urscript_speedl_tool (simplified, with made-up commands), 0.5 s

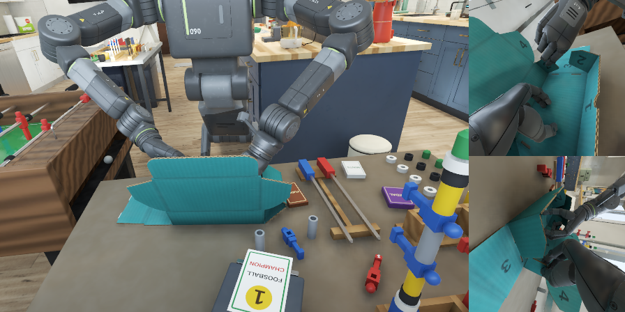R -169 384 522, -2 59 -81, 100 -1 -3, 0, tips 17 44 123, 25 56 127, 5 40 118, -10 41 57, -21 40 52. L -29 432 556, -14 98 11, 77 4 64, 40, tips 15 -20 124, 24 -75 126, 6 -76 126, -10 -40 66, -21 -39 60. Base. Camera 450, -3 48 87, 100 5 0

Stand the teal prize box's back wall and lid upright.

right: speedl(in_tool([0.022, 0.001, -0.007, 0.00, 0.09, 0.01]), a=5)
right: rq_move(255)
right: set_thumb([0.000, 0.000, 0.000])
right: set_index([-0.001, -0.004, -0.005])
right: set_middle([0.000, 0.000, 0.000])
right: set_ring([-0.001, 0.004, -0.004])
right: set_little([-0.001, 0.002, -0.002])
left: speedl(in_tool([0.001, 0.000, 0.000, 0.00, 0.00, 0.00]), a=5)
left: rq_move(157)
left: set_thumb([0.000, 0.001, 0.002])
left: set_index([0.000, 0.000, 0.000])
left: set_middle([0.000, 0.000, 0.000])
left: set_ring([0.000, 0.000, 0.000])
left: set_little([0.000, 0.000, 0.000])
set_base([0.000, 0.000, 0.000])
